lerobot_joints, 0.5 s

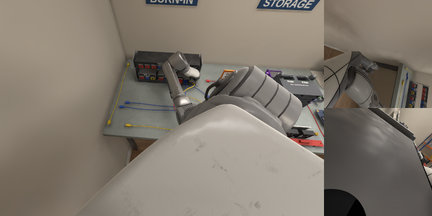R joints 16 14 35 75 -36 -103 103, 387 -650 55, 3 -7 -100, -77 -63 2, 0, tips 20 54 127, 15 76 136, 7 48 68, -11 46 60. L joints -34 55 -51 109 27 28 119, 204 229 51, 33 -93 16, -67 -11 74, 104, tips 9 10 133, 25 -112 135, 6 -113 135, -11 -113 131. Torso joints 911. Base. Head -47 59. Camera 95 -44 751, 36 -38 -85, -73 -69 0
{"right_j1.pos": 16.0, "right_j2.pos": 13.7, "right_j3.pos": 34.6, "right_j4.pos": 75.3, "right_j5.pos": -35.6, "right_j6.pos": -103.2, "right_j7.pos": 103.4, "right_grip.pos": 0, "right_thumb_x.pos": 19.8, "right_thumb_y.pos": 54.4, "right_thumb_z.pos": 127.5, "right_index_x.pos": 15.2, "right_index_y.pos": 76.2, "right_index_z.pos": 136.5, "right_middle_x.pos": 7.2, "right_middle_y.pos": 48.4, "right_middle_z.pos": 68.1, "right_ring_x.pos": -10.9, "right_ring_y.pos": 46.5, "right_ring_z.pos": 59.8, "left_j1.pos": -34.0, "left_j2.pos": 55.5, "left_j3.pos": -50.6, "left_j4.pos": 109.0, "left_j5.pos": 27.1, "left_j6.pos": 27.7, "left_j7.pos": 118.7, "left_grip.pos": 100, "left_thumb_x.pos": 8.8, "left_thumb_y.pos": 9.9, "left_thumb_z.pos": 133.1, "left_index_x.pos": 24.9, "left_index_y.pos": -112.5, "left_index_z.pos": 134.8, "left_middle_x.pos": 6.5, "left_middle_y.pos": -112.6, "left_middle_z.pos": 135.3, "left_ring_x.pos": -11.4, "left_ring_y.pos": -113.3, "left_ring_z.pos": 131.3, "t1.pos": 911.3, "forward.pos": 0.0, "left.pos": 0.0, "turn_left.pos": 0.0, "pan.pos": -46.6, "tilt.pos": 58.6}

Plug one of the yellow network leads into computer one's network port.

{"right_j1.pos": 16.7, "right_j2.pos": 14.2, "right_j3.pos": 35.0, "right_j4.pos": 74.7, "right_j5.pos": -35.5, "right_j6.pos": -105.2, "right_j7.pos": 102.2, "right_grip.pos": 0, "right_thumb_x.pos": 24.5, "right_thumb_y.pos": 88.0, "right_thumb_z.pos": 102.6, "right_index_x.pos": 31.4, "right_index_y.pos": 9.8, "right_index_z.pos": 94.4, "right_middle_x.pos": 7.2, "right_middle_y.pos": 48.4, "right_middle_z.pos": 68.1, "right_ring_x.pos": -10.9, "right_ring_y.pos": 46.4, "right_ring_z.pos": 59.8, "left_j1.pos": -33.9, "left_j2.pos": 55.5, "left_j3.pos": -50.7, "left_j4.pos": 109.0, "left_j5.pos": 27.1, "left_j6.pos": 27.8, "left_j7.pos": 118.7, "left_grip.pos": 100, "left_thumb_x.pos": 8.8, "left_thumb_y.pos": 9.9, "left_thumb_z.pos": 133.1, "left_index_x.pos": 24.9, "left_index_y.pos": -112.5, "left_index_z.pos": 134.8, "left_middle_x.pos": 6.5, "left_middle_y.pos": -112.6, "left_middle_z.pos": 135.3, "left_ring_x.pos": -11.4, "left_ring_y.pos": -113.3, "left_ring_z.pos": 131.3, "t1.pos": 911.3, "forward.pos": 0.2, "left.pos": -0.3, "turn_left.pos": 0.0, "pan.pos": -46.6, "tilt.pos": 58.6}
